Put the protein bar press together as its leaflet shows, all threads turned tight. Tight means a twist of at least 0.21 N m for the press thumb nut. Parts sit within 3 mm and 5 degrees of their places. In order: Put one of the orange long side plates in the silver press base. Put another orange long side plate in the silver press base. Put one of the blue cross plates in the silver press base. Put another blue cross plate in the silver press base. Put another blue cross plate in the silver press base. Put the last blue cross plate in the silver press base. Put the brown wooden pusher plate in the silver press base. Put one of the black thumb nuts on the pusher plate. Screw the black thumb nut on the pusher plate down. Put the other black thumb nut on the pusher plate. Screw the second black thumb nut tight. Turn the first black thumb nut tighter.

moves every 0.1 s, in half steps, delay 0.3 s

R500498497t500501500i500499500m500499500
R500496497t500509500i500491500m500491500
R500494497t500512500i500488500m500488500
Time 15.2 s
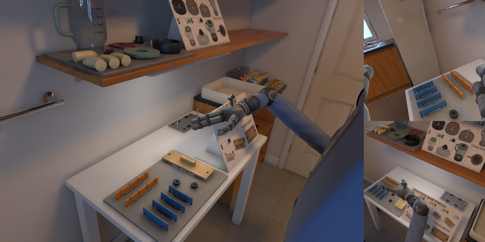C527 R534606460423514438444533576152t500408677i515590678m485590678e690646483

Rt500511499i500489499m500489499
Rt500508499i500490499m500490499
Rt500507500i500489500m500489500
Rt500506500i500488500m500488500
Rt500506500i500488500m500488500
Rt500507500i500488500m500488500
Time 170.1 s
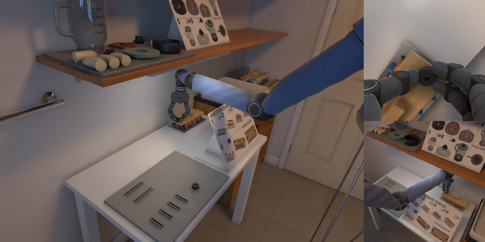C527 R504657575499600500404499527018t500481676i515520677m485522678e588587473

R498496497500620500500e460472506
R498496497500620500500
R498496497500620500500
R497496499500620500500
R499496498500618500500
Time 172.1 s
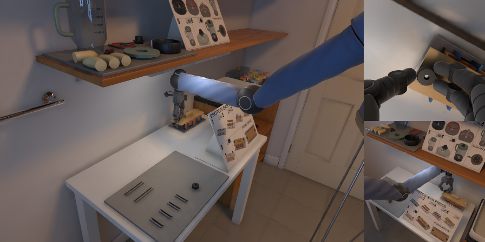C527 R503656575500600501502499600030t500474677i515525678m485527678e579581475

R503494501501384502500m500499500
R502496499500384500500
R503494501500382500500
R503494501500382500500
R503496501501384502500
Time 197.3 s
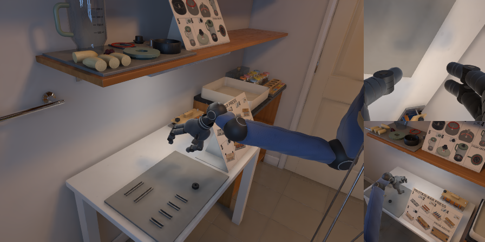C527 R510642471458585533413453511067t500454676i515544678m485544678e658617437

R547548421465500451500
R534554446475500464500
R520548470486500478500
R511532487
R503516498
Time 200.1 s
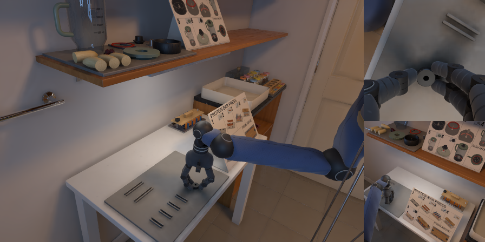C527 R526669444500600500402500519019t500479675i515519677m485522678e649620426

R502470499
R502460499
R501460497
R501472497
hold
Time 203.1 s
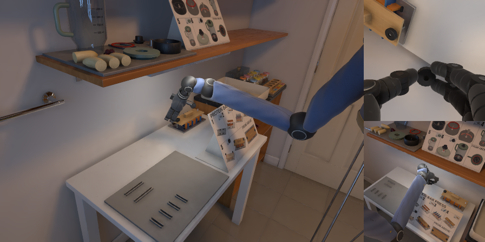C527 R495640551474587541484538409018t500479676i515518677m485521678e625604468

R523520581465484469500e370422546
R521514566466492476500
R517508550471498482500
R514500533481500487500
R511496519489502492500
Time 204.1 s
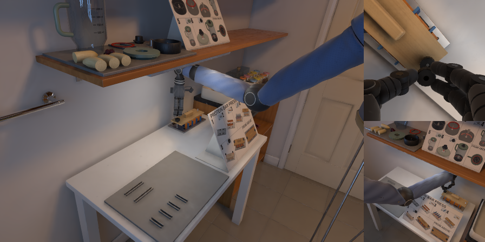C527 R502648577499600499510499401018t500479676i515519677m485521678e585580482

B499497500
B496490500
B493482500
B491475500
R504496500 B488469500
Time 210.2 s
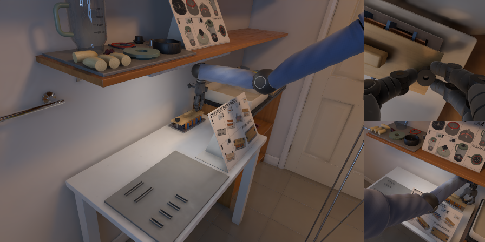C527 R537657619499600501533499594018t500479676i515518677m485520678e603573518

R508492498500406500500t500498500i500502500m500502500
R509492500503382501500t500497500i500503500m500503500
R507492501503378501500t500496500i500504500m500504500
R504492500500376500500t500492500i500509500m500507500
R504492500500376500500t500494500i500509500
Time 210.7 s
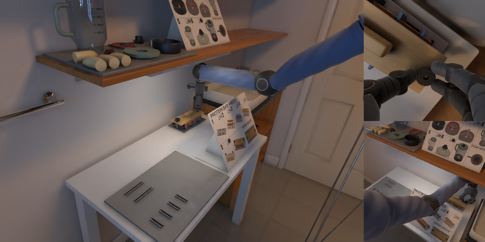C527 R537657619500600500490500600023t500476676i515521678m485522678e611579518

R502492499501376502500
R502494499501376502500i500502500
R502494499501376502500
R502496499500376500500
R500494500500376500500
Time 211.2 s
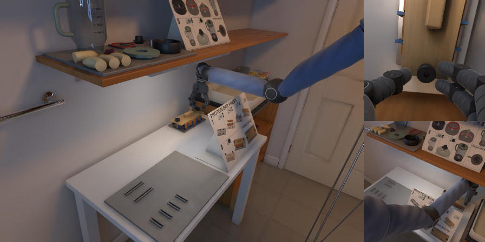C527 R538656619501600501411500546038t500469676i515530678m485529678e619584517

R500494500500378500500
R500494500499378503500
R499494498498376501500
R499494498500376500500e495474532
R499494498500378500500
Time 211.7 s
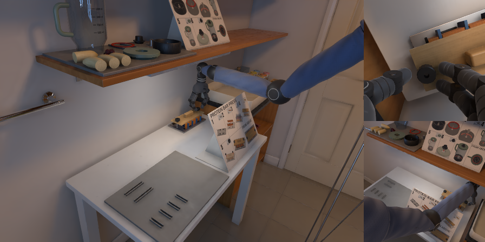C527 R538656620501600501418501442039t500469676i515530678m485529678e623585519

R498494497500378500500
R498492497500380500500
R500494496500378500500e498454554
R501496497498388501500
R503506496498428501500
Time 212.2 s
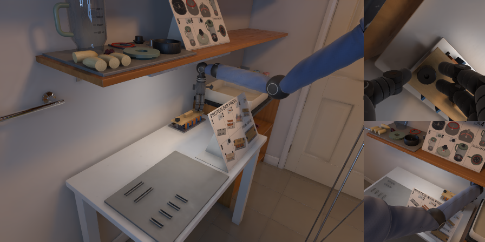C527 R537656620500600502526501403039t500469676i515530678m485529678e624579528

R503514496498472501500
R503512496
hold
hold
R502492495t500504500i500497501m500497501
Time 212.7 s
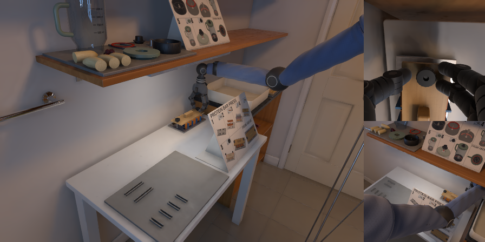C527 R537658620500600501579501439038t500469676i515530677m485529677e624573535

R502486495t500512500i500489500m500489500
R503486496i500489500m500488500
R503488496500508500500t500501500i500499500m500499500
R503492496500548500500t500502499i500499500m500497499
R501494497498592501500t500506497i500497498m500495497e494524469
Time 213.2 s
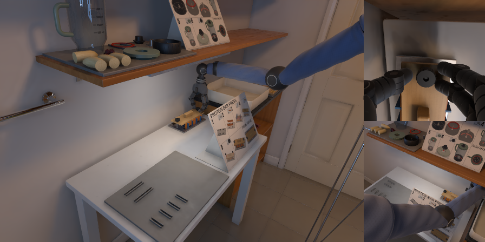C527 R537657620499600501579501439026t500476677i515524678m485523678e624574535

R503496496498616501500t500509497i500493498m500492497
R503494496500622500500t500509497i500494498m500491497
R503494496502622499500t500510496i500494498m500491497
R503494496502622499500
R503494496502622499500t500510496i500493498m500489497
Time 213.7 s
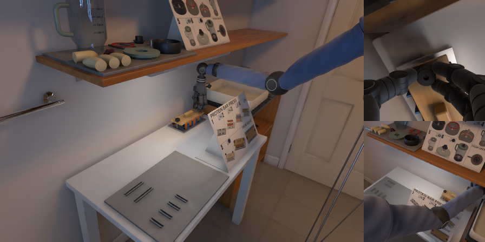C527 R538657620499600499525499403020t500478676i515520677m485522678e623581526

R503494496500622500500
R501494497500622500500
R501494497502620499500
R501494497502620499500
R501494497502620499500
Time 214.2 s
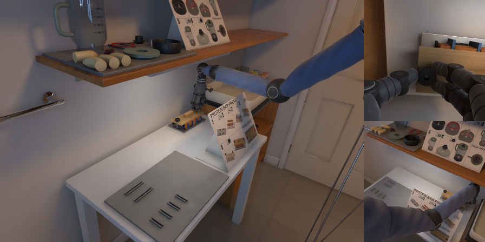C527 R538657620499600499425499434019t500479675i515520677m485522678e622585519

R501494497500620500500
R502494499500620500500e464474506
R500494500500620500500
R499494498501622497500
R500494500499622498500
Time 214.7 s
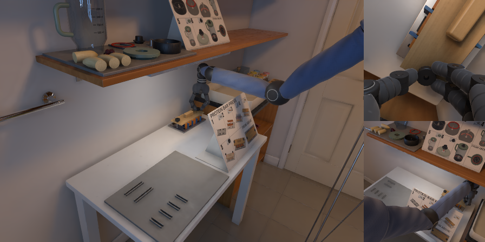C527 R538657619498600500407499536019t500479675i515520677m485521678e618585516

R502494499499620498500
R502494499499620498500
R502494499499612498500
R502494499501572497500t500511496m500492497
hold
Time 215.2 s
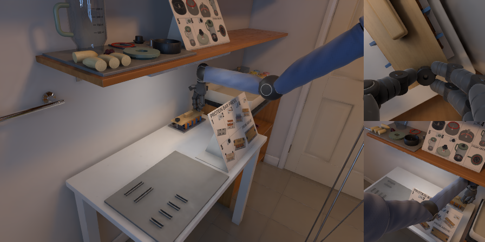C527 R537657619498600500490500599019t500478676i515519677m485520678e608577517

hold
hold
Rt500506498i500497499m500496499
R504492500500490500500t500501500i500499500m500500501
R506490499500450500500t500498500i500502500m500502500
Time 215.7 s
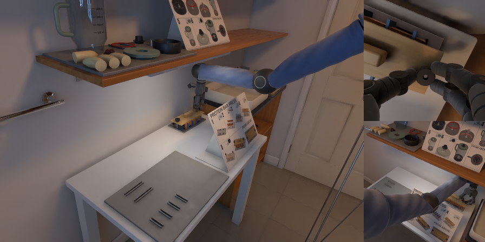C527 R537657619499600501532500595019t500478676i515519677m485520677e603573518

R506492499502406499500t500497500i500503500m500503500
R506494499502382499500t500497499i500504499m500504499
R506494499502376499500t500494500i500507500m500507500
R504494500501376502500m500506500
R503496498501376502500i500505501
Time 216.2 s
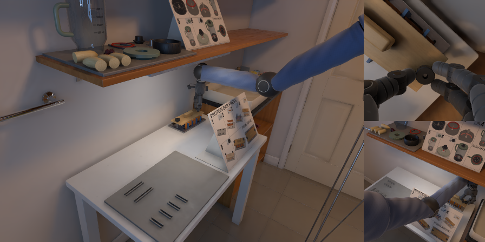C527 R538657619500600501479499598026t500474676i515522677m485523678e611579518

R502496499500376500500i500503501
R503496498500376500500m500501500
R503496501501374502500m500501500
R503496501501374502500
R500496500500376500500
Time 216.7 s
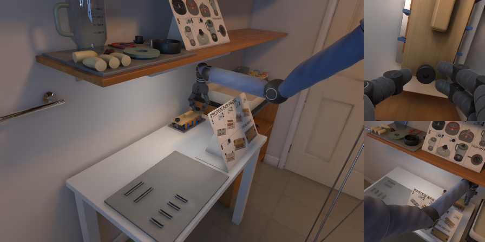C527 R538656619501600501404500526037t500470676i515529678m485529678e620585518

R500496500500376500500
R500496500498376501500
R501494497498378501500e498480524
R498494497500378500500
R500496496500378500500
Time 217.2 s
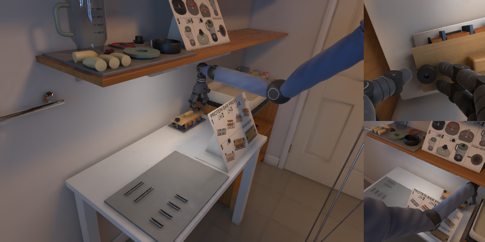C527 R538657620500600501433501425037t500469676i515529678m485529678e623585521

R501494497500378500500
R501496497498378501500
R500496496498378501500e498452554
R501494497500386500500
R502494495500426500500
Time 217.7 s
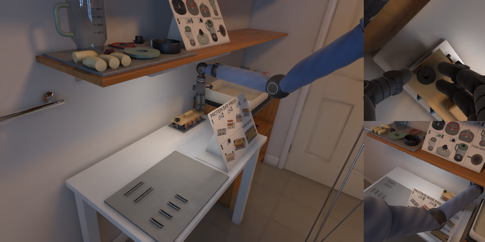C527 R537657620500600501536501407037t500469676i515529678m485529678e624579528

hold
R503494496
R503494496498500501500
hold
R501496497t500503500i500496500m500496500
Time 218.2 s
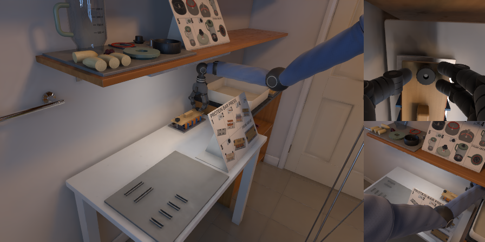C527 R537656620500600501579501439037t500469676i515529678m485529678e624574534

R500498496t500511500i500488500m500489500
R500500496i500488500m500489500
Rt500501500i500499500m500499500
R500496496500508500500t500501499i500498499m500499499
R501498497500548500500t500505497i500495497m500496498
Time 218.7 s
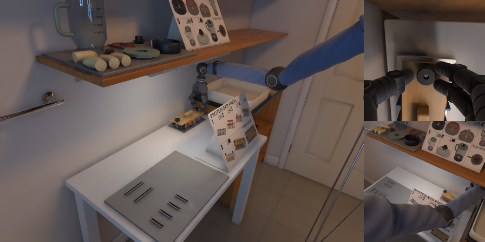C527 R537657620499600501579501439022t500477676i515521678m485522678e624574534

R501496497498592501500t500511496i500491497m500491497e495524471
R503496496498616501500t500508498m500492498
R503494496500622500500t500508497m500492497
R503494496502622499500
R503496496502622499500t500510497i500491498m500491498
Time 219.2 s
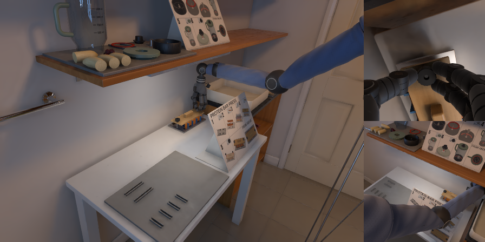C527 R537657620499600499546500411019t500479675i515520677m485521677e623577531

R502496495502622499500
R502496495502622499500
R502496495502622499500
R502496495500622500500
R500496496500622500500
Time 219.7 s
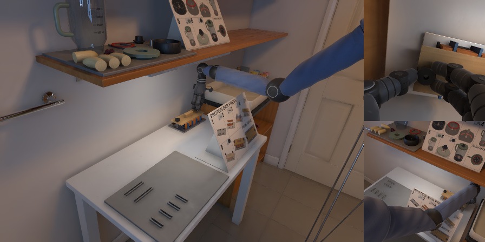C527 R538657620499600500433499425019t500479676i515520678m485520678e622585520

R500496496500622500500
R500496496502620499500
R500496496502620499500e465476503
R500496496500622500500
R500496496499622498500
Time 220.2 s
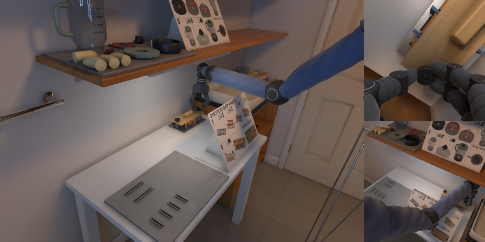C527 R538657619499600500403499525019t500478676i515519678m485520678e620585517

R498496497499622498500
R498496497499622498500
R499496498499622498500
R499496498499614498500
R501496497501572497500
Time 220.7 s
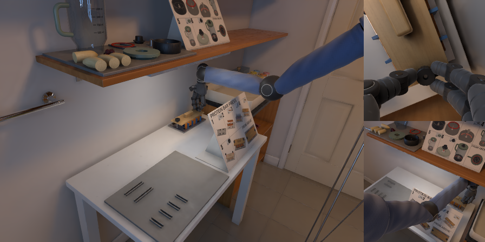C527 R538657619498600500478500598019t500478676i515519678m485520678e610579517

R500496496501528497500
hold
R503496496
Rt500508497i500495498m500495498
Rt500503499i500498499m500498499
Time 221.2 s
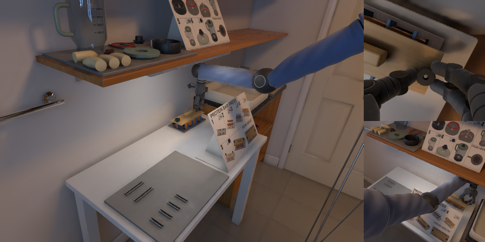C527 R537657619499600500532500595019t500478676i515519678m485520678e603572518

R503494496500492500500t500499500i500501500m500501500
R503492498502452499500t500497500i500502500m500502500
R504492500502408499500t500496500i500502500m500503500
R504494500502384499500t500496500i500503500m500504500
R506494499500378500500t500494501i500508500m500508500
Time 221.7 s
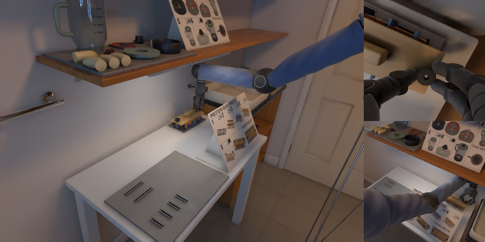C527 R537657618499600500527500596022t500477676i515521678m485521678e603572518

R506494499501378502500m500506500
R504494500501378502500
R503496501501380502500t500498500
R503496501499380503500
R503494501499380503500
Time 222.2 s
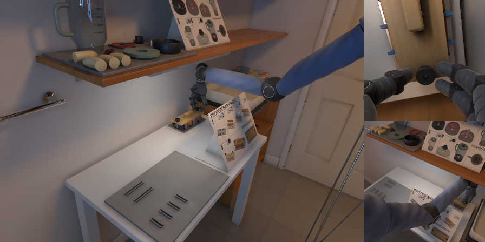C527 R538657619501600501422500563037t500470677i515529678m485529678e617583517

R503494501501378502500
R501494502501378502500
R501496502501380502500
R499494503500380500500
R500494500500380500500e497480527
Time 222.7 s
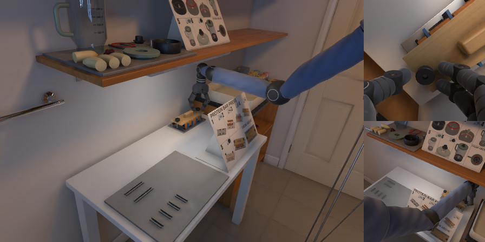C527 R538657619500600501408501460038t500469677i515530678m485530678e622586518

R497494499498380501500
R498496497498378501500
R499492498501380502500
R501496497501380502500
R501494497500380500500e498452554
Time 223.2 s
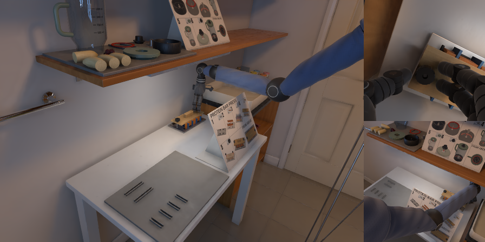C527 R537657620500600501494501400038t500469677i515530678m485530678e623582524

R501492497500388500500
R500494496498428501500
hold
hold
hold
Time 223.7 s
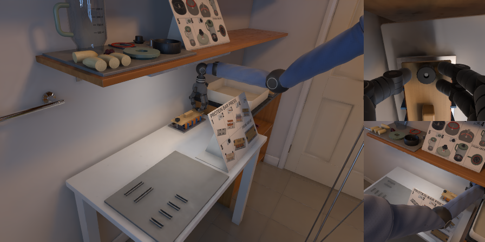C527 R537657619500600502578501438038t500469677i515530678m485530678e624575533

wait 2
R503494496500500500500
hold
R503494496
R503494496
hold
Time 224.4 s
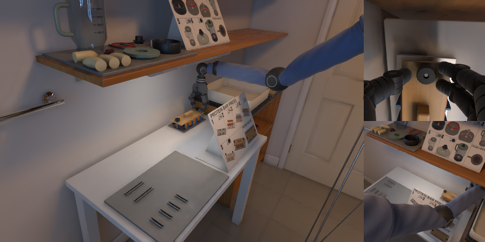C527 R537657620499600501579501439038t500469677i515530678m485530678e624574534

hold
R502498495t500508500i500491500m500491500
R500500496t500512500i500487500m500488500
Rt500512500m500488500
R501494497500508500500t500504499i500497499m500497499
R503494496500548500500t500505497i500495497m500497498
R503496496498592501500t500509496i500492496m500494497e495524471
R503496496498616501500t500509496i500492497m500492497
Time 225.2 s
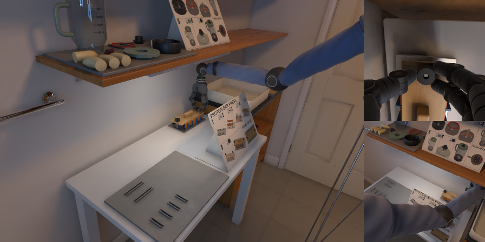C527 R537657620499600501579501439021t500478677i515522679m485520679e624574534

R503494496500620500500t500510496i500492497m500492497
R503494496502622499500
R504494495502622499500t500511496i500491497m500492497
R503494494500622500500
R503494494500622500500
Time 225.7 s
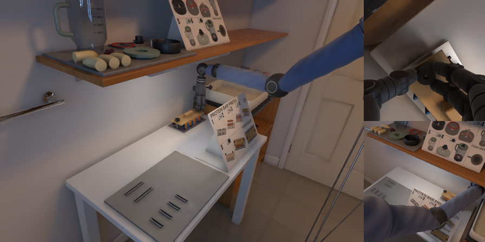C527 R538657620499600499504499400019t500479676i515520678m485520677e623582524

R502494495502620499500
R502494495502620499500
R502494495500622500500
R501494493500622500500
R501494493499620498500e469480501
